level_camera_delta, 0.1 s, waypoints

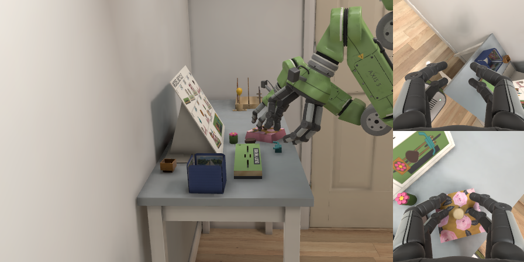R 231 401 1489, -36 82 44, 77 0 63, 42, tips 19 -29 146, 18 29 146, -18 29 147, -18 -29 147. L 180 257 872, -50 87 5, -54 -35 77, 42, tips 18 29 147, 18 -29 146, -18 -29 146, -18 30 147. Base. Camera 457, -1 27 96, 100 5 0

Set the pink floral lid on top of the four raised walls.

R500500498500500500495t500505500i500495500m500494500r500506500 L501499500500501499501t500500500i500499501m500500500r500500500 B500500500
